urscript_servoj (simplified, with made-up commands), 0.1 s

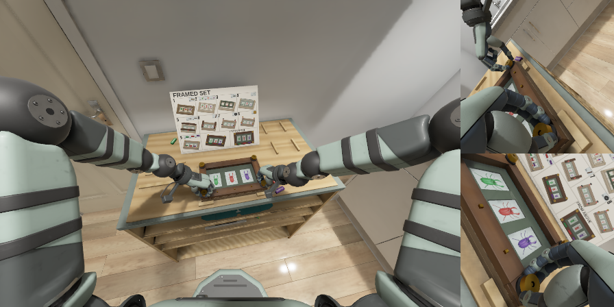R joints 138 21 20 126 11 17 -32, 467 -135 914, -1 0 -100, 91 42 -1, 15, tips 9 25 104, 21 52 105, 5 55 105, -8 36 47. L joints 137 9 2 118 -30 -14 -76, 419 101 914, -2 0 -100, -18 98 0, 13, tips 14 -27 103, 20 -49 104, 6 -55 105, -8 -36 47. Torso joints 717. Base. Head 0 47. Camera 134 0 1450, 68 0 -73, 0 -100 0
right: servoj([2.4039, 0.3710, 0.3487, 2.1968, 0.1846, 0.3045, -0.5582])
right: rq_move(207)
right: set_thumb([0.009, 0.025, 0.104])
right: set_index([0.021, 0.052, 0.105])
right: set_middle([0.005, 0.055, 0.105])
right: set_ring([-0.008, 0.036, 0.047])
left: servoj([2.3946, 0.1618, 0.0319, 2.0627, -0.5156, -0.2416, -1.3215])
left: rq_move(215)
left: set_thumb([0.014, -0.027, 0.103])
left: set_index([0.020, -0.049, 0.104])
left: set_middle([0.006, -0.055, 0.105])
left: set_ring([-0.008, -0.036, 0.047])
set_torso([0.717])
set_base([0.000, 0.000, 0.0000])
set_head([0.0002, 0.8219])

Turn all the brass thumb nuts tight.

right: servoj([2.4018, 0.3705, 0.3476, 2.1898, 0.1859, 0.2995, -0.5562])
right: rq_move(254)
right: set_thumb([0.021, 0.047, 0.096])
right: set_index([0.019, 0.044, 0.102])
right: set_middle([0.005, 0.042, 0.099])
left: servoj([2.3947, 0.1578, 0.0354, 2.0542, -0.5146, -0.2449, -1.3185])
left: rq_move(254)
left: set_thumb([0.007, -0.050, 0.092])
left: set_index([0.019, -0.044, 0.101])
left: set_middle([0.005, -0.040, 0.098])
set_base([0.000, 0.000, -0.0002])
